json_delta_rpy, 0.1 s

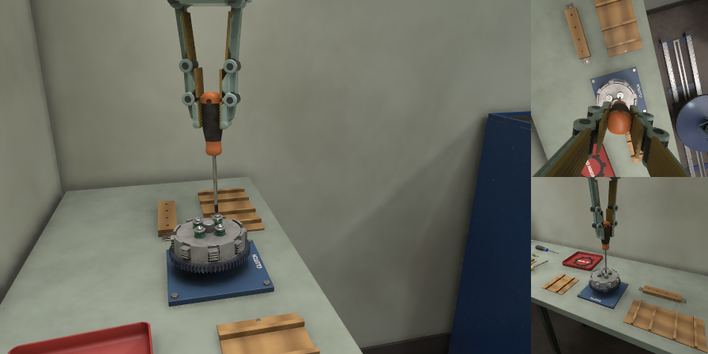R 797 -39 278, 0 1 -100, -96 -28 -1, 31. Base. Camera 428 524 395, 42 -85 -32, -90 -44 0

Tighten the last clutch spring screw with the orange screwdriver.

{"arm": {"position": {"x": 0.4, "y": 0.6, "z": 0.1}, "rotation": {"roll": 0.0, "pitch": 0.0, "yaw": 9.1}, "grip": 0.12}}
